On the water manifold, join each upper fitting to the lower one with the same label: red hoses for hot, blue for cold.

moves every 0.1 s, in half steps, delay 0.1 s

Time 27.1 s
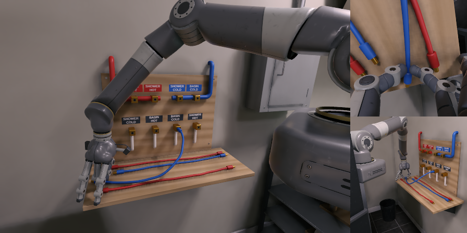C514 R435602393492600506488505401003t500485675i530601674m500511677r470599674e513466380

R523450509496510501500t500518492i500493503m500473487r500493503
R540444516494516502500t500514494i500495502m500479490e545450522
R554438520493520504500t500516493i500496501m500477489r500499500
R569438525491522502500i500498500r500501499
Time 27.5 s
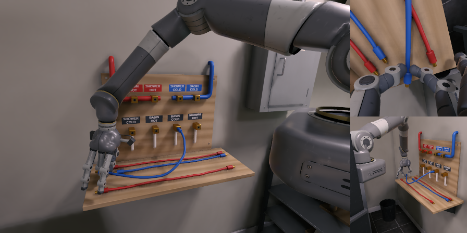C514 R440592395491599504481503402003t500484676i530594677m500511677r470591678e519457382

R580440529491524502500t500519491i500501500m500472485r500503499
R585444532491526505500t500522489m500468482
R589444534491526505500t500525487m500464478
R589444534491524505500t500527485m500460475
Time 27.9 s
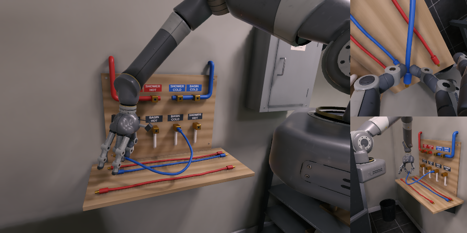C514 R457579401488599501463496407003t500485676i530594677m500511677r470594677e535442386

R589446534491524505500t500530483i500500499m500457471
R588446533493524504500
R588446533491524502500
R588444533490524503500i500501500
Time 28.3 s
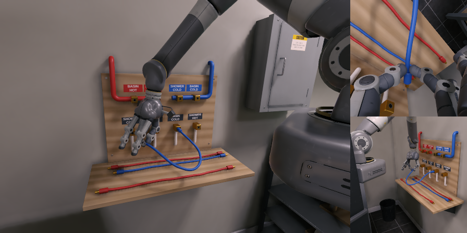C514 R477567408483599498447489416003t500485675i530594676m500511677r470594677e555429387

R589444534491524505500
R589446534491524505500
R588446533491522505500
R587446534493522504500
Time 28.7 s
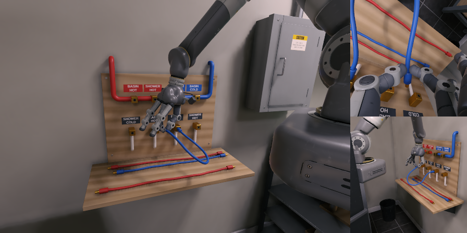C514 R496555415479598495433482428003t500485675i530595676m500511677r470594677e575420383

R588446536493524504500
R587446534491524505500
R587446534491524505500
R582448538492526506500
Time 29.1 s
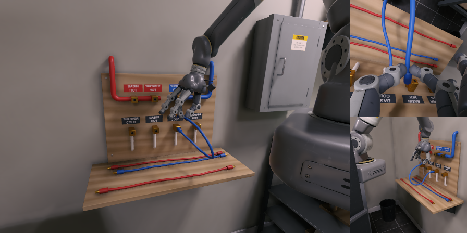C514 R515542422474596494422476442003t500485675i530595676m500511677r470594677e591414375

R576450540494528508500
R565458542495526507500
R552466543495522504500
R535478538495518504500
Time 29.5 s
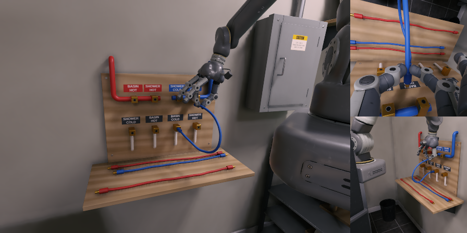C514 R532531431467594496414469460003t500485675i530595676m500511677r470594677e601410367

R520484533498514504500t500526487i500498501m500463478r500499500
R508492522t500520490i500494502m500470483r500496502
R500498513500502500500t500515493m500477489r500495502
Rt500514494i500498501m500479490r500498501
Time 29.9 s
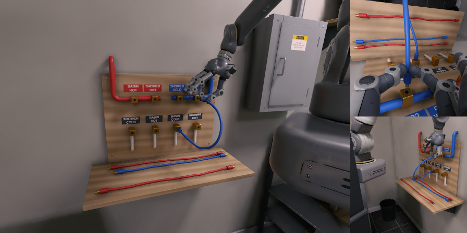C514 R537527438464593498411466470003t500485675i530592677m500511677r470593677e604410367

R500500503i500502499r500501499
Ri500503499r500503498
Ri500503499r500503498
R498500501
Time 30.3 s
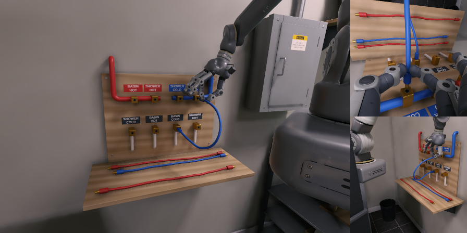C514 R537528439465593498411466470003t500484676i530591677m500511677r470591678e603411367

R498498510i500502499r500502500e506506508
R496496520503498500500r500501500
R496500520
R493504511
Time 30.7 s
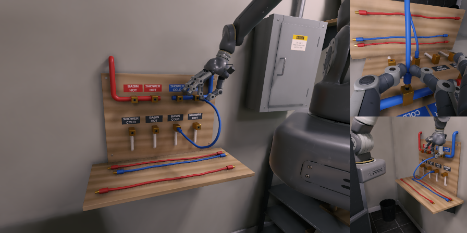C514 R537527441465594499411466469003t500484676i530594676m500511677r470594676e604412369

R494504508
R495502507
R496500508
R498500510
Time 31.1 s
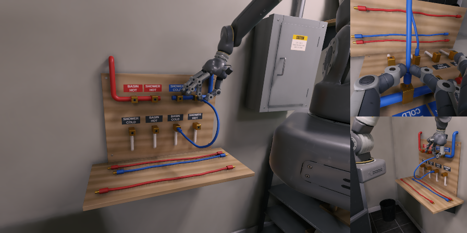C514 R535528443465593499411466469003t500484676i530594676m500511677r470594677e604413371

hold
R500498506t500517492m500474487r500501500
Rt500520490m500470484
Rt500523488m500466480
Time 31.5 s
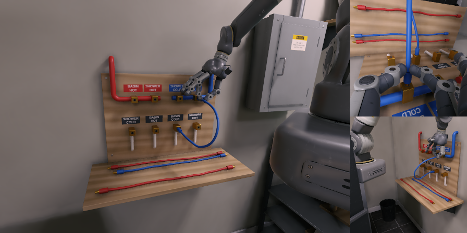C514 R535528444465593498411466469003t500484676i530594676m500511677r470594677e604414372

Rt500528485m500460475
R498500513t500530483m500457471
R496498520
R494498524
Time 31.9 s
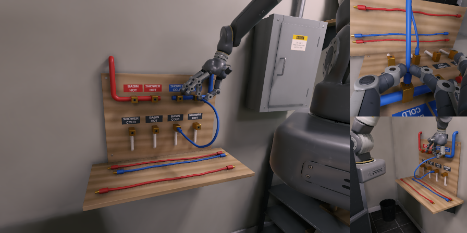C514 R535528444465594498411466469003t500485675i530594676m500511677r470595677e604414372

R494500524
R493498529
R493500535
R493500535
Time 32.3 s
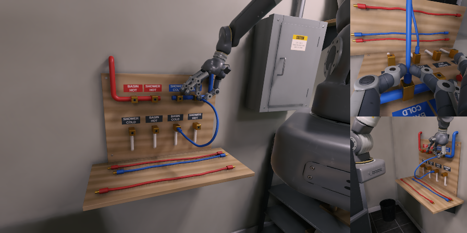C514 R535528446465594497411466469003t500485675i530594676m500511677r470595677e603416375

hold
hold
hold
R498498520
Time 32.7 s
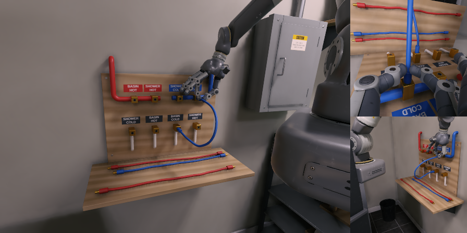C514 R534528447465594497411465470003t500485675i530594676m500511677r470595677e603416376

R499498511
R501498504
R503498497
R503498495
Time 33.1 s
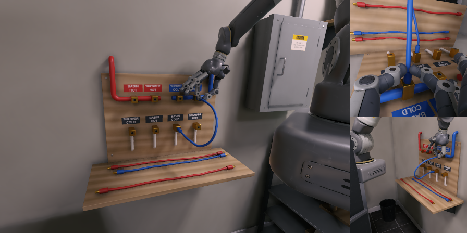C514 R534528447465594498411466469003t500485675i530594676m500511677r470595677e603415374

R504498492
hold
hold
R502498496t500529484m500458472
Rt500522489i500508496m500467481r500507496
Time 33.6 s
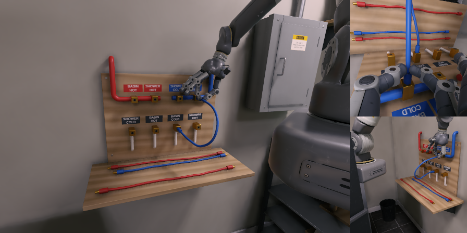C514 R534528446464593499411466469002t500485675i530594676m500511677r470595677e603414373

R502498496t500507496i500520489m500489494r500520488
Rt500496500i500519489m500505500r500521487
Rt500495501i500519487m500507501r500516489
Rt500495501i500514489m500508501r500513490
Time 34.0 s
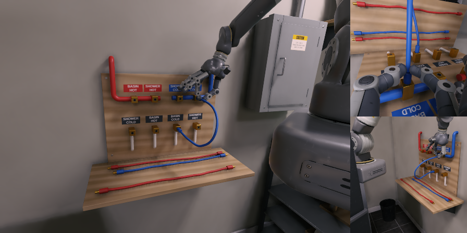C514 R534528446464593499411466469005t500484675i530611668m500512677r470611667e603414373

R502494499m500505501r500509493
R504490499t500499500m500501500
R503484495500496500500
R501480486500492500500m500499500
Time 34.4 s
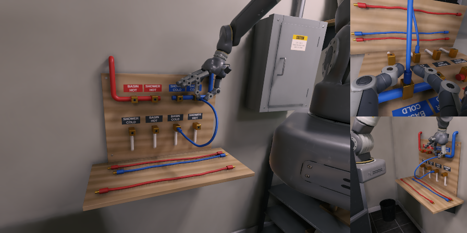C514 R535527446465594499411466469016t500479676i530624657m500519678r470624657e604414372

R492480478502488499500
R483482470502482496500
R468490462502474496500
R455504459505468496500
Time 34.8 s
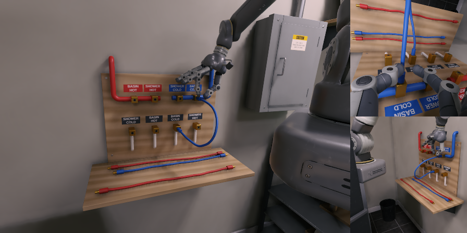C514 R534522441466594496414467460015t500480676i530624657m500518678r470625657e603411369

R444520459505466496500
R435532458506464495500
R427546457508464494500
R424556460509466495500
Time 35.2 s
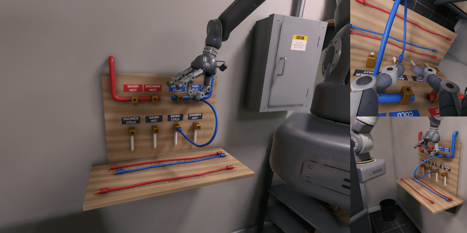C514 R522526432471595492426472438015t500480676i530624657m500518678r470625657e598412372

R421560462510466497500
R419560461510464497500
R419562461510464497500
R419562461510464497500
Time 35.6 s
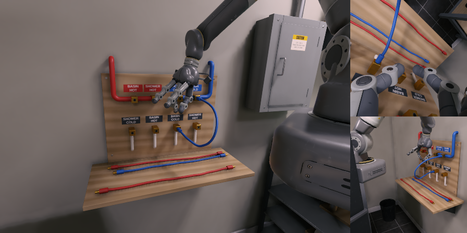C514 R505539423477597491445480419015t500480676i530624657m500518678r470625657e587418381

R419560461512466495500
R419560461512466495500
R419562461510464497500
R421562462510464497500
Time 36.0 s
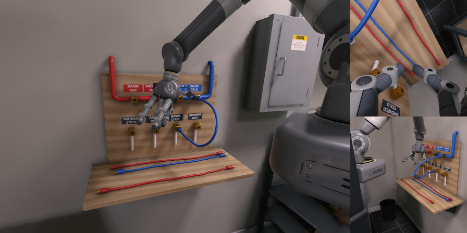C514 R487553414483598493469488406015t500480676i530625657m500518678r470625657e571425388

R421560462510466497500
R421560465510466497500
R425564477512466498500
R430566491510466499500
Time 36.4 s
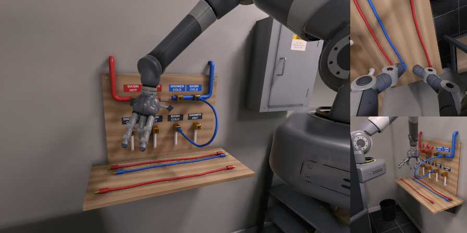C514 R469567407487599496495495400015t500480676i530625657m500518678r470625657e552436391

R437566506508468501500
R446564520510470502500
R455556528508476504500
R468546530505482503500
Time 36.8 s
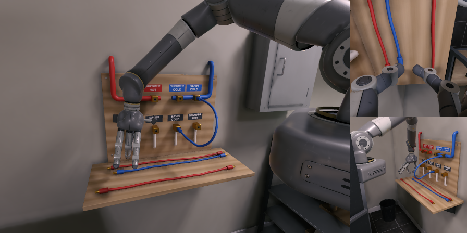C514 R455582407489599500520502402015t500480676i530625657m500518678r470625657e538450394

R481532527503486503500
R489518518503492503500
R495508510
R500500503501498502500e504504505
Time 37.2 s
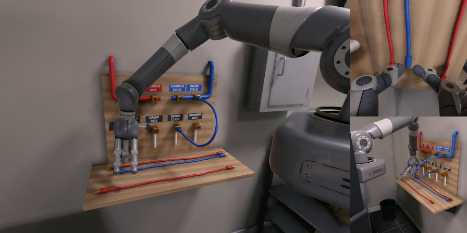C514 R450590412487599501531505405015t500480676i530625657m500518678r470625657e534459396

Re507502505
hold
R500502500
R500508500
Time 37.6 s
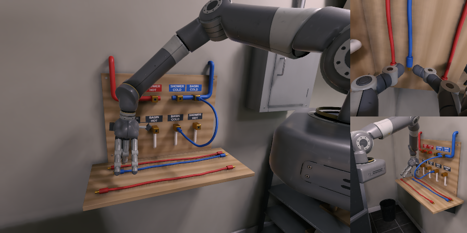C514 R450590413487599501532505405015t500480676i530625657m500518678r470625657e535460396

R503518500
R506532500
R507542502500498500500
R507542502
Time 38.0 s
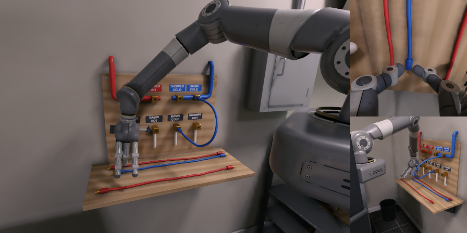C514 R450594413487599501532505405015t500480676i530625657m500518678r470625657e534462397

R506538500
R500526500
R500514500t500504500m500496500
R498510501t500505500m500495500
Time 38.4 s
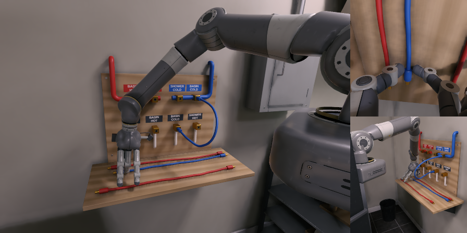C514 R451602413487599501533505406015t500480676i530625657m500518678r470625657e533468398

R498510501t500505500m500495500
Rt500505500m500495500
R500506500t500499500
Rt500501500m500499500
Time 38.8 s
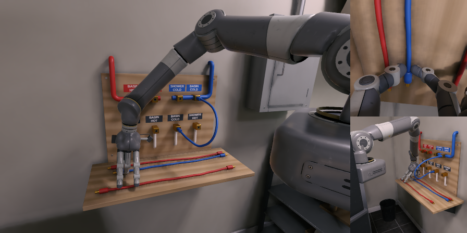C514 R451603413487599501533505406006t500484676i530625657m500514678r470625657e532469398

Rt500513494i500497503m500483492r500497503
Rt500524488i500493506m500467481r500493506
Rt500532482i500493506m500456471r500493506
Rt500531483i500492506r500492506
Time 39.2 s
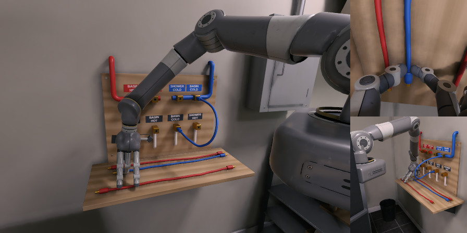C514 R451603413487599501533505406003t500485675i530622659m500512677r470622660e532469398

Ri500492506m500457472r500492506
Ri500492506r500492506
Ri500492505r500492505
Ri500492505r500492505
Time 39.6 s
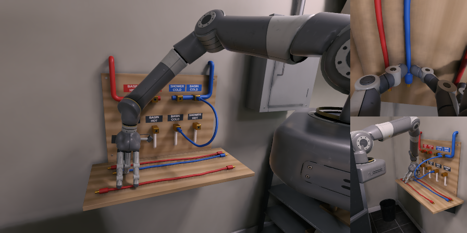C514 R451603413487599501533505406003t500486675i530615665m500512677r470612667e532469398

Ri500492505r500493504
Ri500492505r500493504
Ri500492505r500493504
Ri500492505
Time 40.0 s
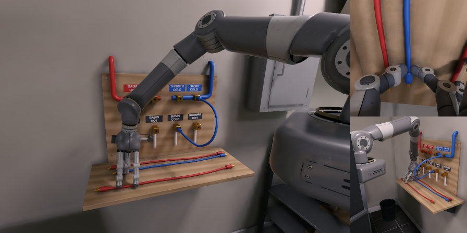C514 R451603413487599500533504406003t500486675i530611667m500512677r470605671e532469398

Ri500492505r500494503
Ri500492505
Ri500492505
Ri500492505r500495502
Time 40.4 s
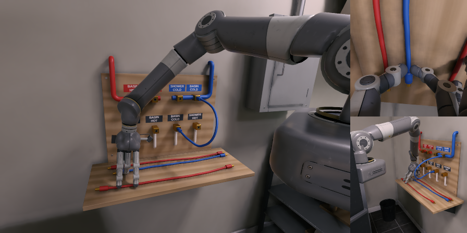C514 R451603413487599500533504406003t500486675i530609669m500512677r470602673e532469398

Rr500495503
Ri500492505r500494503
hold
Ri500492505r500496502
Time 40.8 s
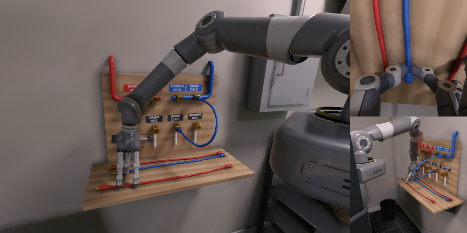C514 R451603413487599499533503406003t500486675i530608669m500512677r470601674e532469398

Rr500496502
hold
Ri500493504
hold
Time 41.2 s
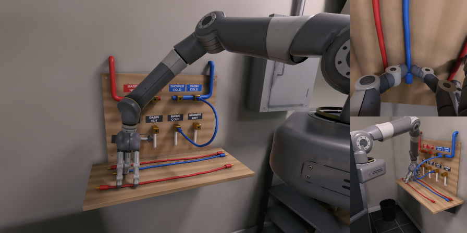C514 R451603413488599499533503406003t500486675i530608670m500512677r470600674e532470398

hold
R498502504
R500494503i500492504
R500486503r500496502
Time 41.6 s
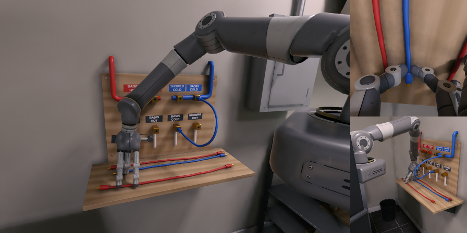C514 R451603413488599499533503406003t500486675i530608670m500512677r470600674e532469398

R501476502501504502500t500530484i500493504m500457473r500497501
R503468497500510500500t500525487i500492504m500464479r500496501
R505462496498516501500t500520491i500491504m500471485r500494502
R508460494496520501500t500514494i500494503m500479490r500494502
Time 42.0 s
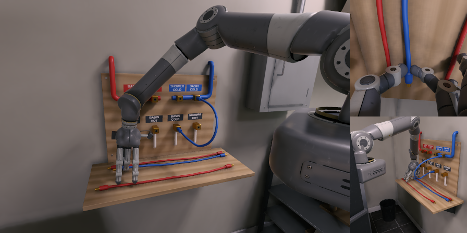C514 R451598413487599500529504404003t500486675i530598675m500512677r470595676e533465397

R510460494494526500500t500515494i500497501m500478490r500498501
R512462492492530499500t500517492m500475488r500501500
R513464491490534501500i500501499m500476488r500503499
R515466490490536501500t500520491m500471485r500503499
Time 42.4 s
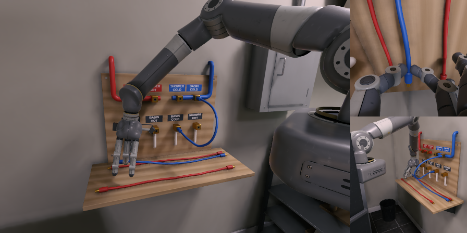C514 R453590411486599499510500401003t500485676i530592678m500512677r470591678e537457396

R513466491492536499500t500523489i500502499m500467482
R512468490489536499500t500526487m500463478
R512468492490536501500t500528484m500459474e523478502
R513470494490534501500t500530483m500456472e523480502
